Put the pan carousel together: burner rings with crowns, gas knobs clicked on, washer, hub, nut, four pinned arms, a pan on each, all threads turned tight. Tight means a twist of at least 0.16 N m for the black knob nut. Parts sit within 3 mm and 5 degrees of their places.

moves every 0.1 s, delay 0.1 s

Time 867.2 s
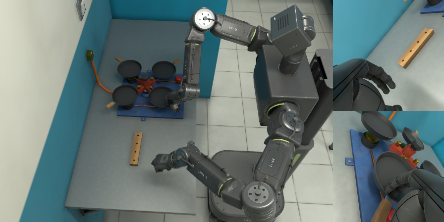C553 R511795478504600495435507575056t513505604i520574606m506574605r491536547l482535543e540704520 L500789395500600501595500469026t512480604i520442605m506442605r492466556l482467549e571721335

Rt500491500i500509500m500510500r500499504l501498505
Ri500503499m499507500l500499502
Ri500498500m499504500r500500502l500500501
Rt500501500l500500501
R501493502r500500502l501499502
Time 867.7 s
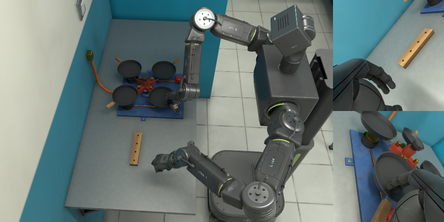C553 R511795478504600495435507575077t513495604i520583605m505586605r491534552l482533547e540704520 L500788395500600501595500469026t512480604i520442605m506442605r492466556l482467549e571721335

R501482505500498500500
R501475515500494500500m500499500r500500502e512476515
R501478531500488501500m500497500l500500501e517473528
R500483547500482501500m500496500e523477544
R499486558501477501500r500500501e529490564
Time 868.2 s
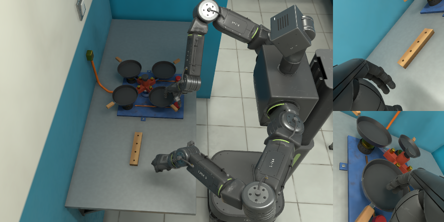C553 R510788485504600495428506569075t513496604i520583606m505585605r491534554l482532549e543697525 L500789395500600501595500469026t512480604i520442605m506442605r492466556l482467549e571721335

R499487564501475501500l500501501e537507580
R500488566501474501500e548522590
R500489567501474501500e558534588
R500489566501473502500e567541579
R500488566501473502500e573545567
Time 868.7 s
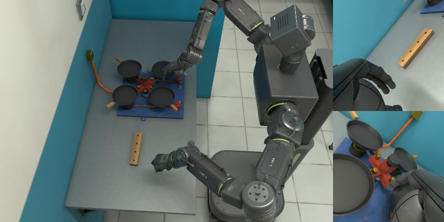C553 R509782513504600498407505536074t513496604i520583606m505583605r491534555l482533550e561700560 L500788396500600501595500469026t512480604i520442605m506442605r492466556l482467549e571721335

R500488567501474502500e573546552
R500488568501474502500e569544538
R500488568501474502500e560536525
R500488568501473502500e547527515
R500488567501473502500e535517508
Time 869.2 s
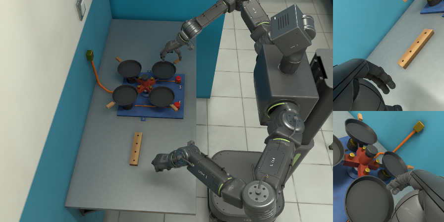C553 R509777543502600499400502496074t513496604i520583606m505583605r491534555l482533550e593719582 L500788396500600500595500469026t512480604i520442605m506442605r492466556l482467549e571721335

R499489560500475503500
R499490550500479503500
R500493535500485502500
R501495518
hold
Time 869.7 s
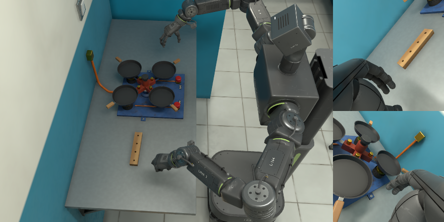C553 R508773566499600499407499464074t513496604i520583606m505583605r491534555l482533550e603724585 L500788396500600500595500469026t512480604i520442605m506442605r492466556l482467549e571721335

R501499500501499500500
hold
hold
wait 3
R501499498
hold
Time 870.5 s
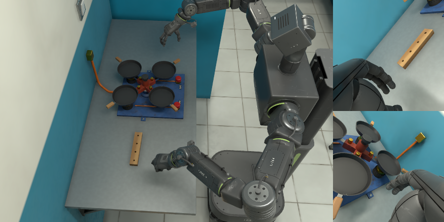C553 R508773566499600500407499463074t513496604i520583606m505583605r491534555l482533550e603724585 L500788396500600500595500469026t512480604i520442605m506442605r492466556l482467549e571721335

hold
hold
hold
hold
hold
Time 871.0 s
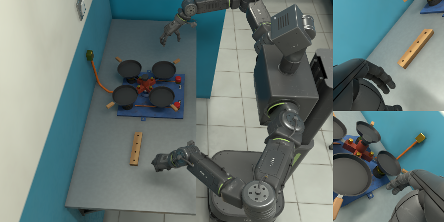C553 R508773566499600500407499463074t513496604i520583606m505583605r491534555l482533550e603724585 L500788396500600500595500469026t512480604i520442605m506442605r492466556l482467549e571721335

hold
hold
hold
hold
hold
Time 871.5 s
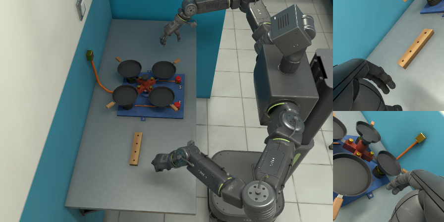C553 R508773566499600500407499463074t513496604i520583606m505583605r491534555l482533550e603724585 L500788396500600500595500469026t512480604i520442605m506442605r492466556l482467549e571721335

done
